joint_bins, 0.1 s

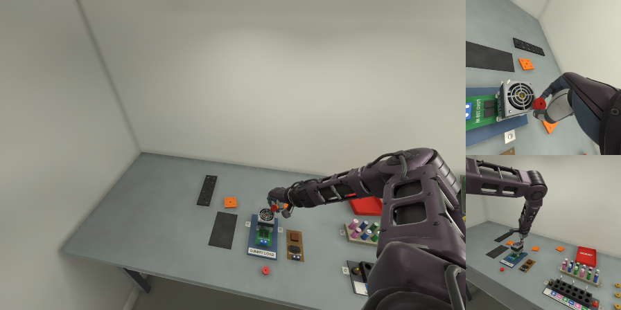R joints 81 65 -134 88 3 -10 96, 460 -356 110, 1 1 -100, 98 19 1, 11, tips 11 23 105, 13 55 105, 6 37 55, -9 36 49, -18 34 44. Torso joints 879. Base. Camera 126 -38 758, 69 -30 -66, -41 -91 0

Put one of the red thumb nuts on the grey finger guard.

115 126 148 137 145 85 145 0 129 128 128 128 128 128 128 128 128 128 128 128 128 128 128 127 128 128 128
